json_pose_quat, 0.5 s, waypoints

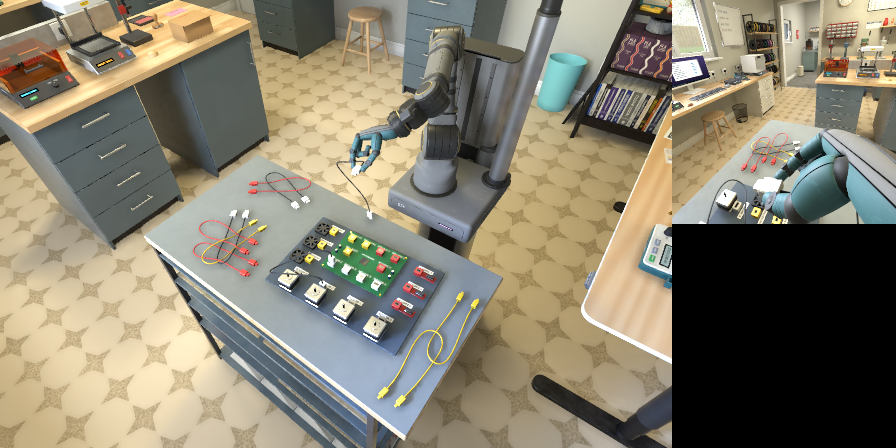R 408 -39 1155, 72 9 -68, 7 -100 -6, 6, tips 13 27 104, 13 53 105, 6 37 53. Base. Camera 1006 405 1758, -51 -45 -73, -62 78 -5
{"arm": {"position": [0.408, -0.039, 1.155], "rotation": [0.041, -0.917, -0.020, -0.396], "gripper": 0.006, "thumb": [0.013, 0.027, 0.104], "index": [0.013, 0.053, 0.105], "middle": [0.006, 0.037, 0.053]}, "base": [0.000, 0.000, 0.000]}

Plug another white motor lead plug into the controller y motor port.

{"arm": {"position": [0.461, 0.015, 1.099], "rotation": [0.043, -0.917, -0.021, -0.396], "gripper": 0.000, "thumb": [0.014, 0.042, 0.100], "index": [0.016, 0.037, 0.100], "middle": [0.005, 0.038, 0.053]}}
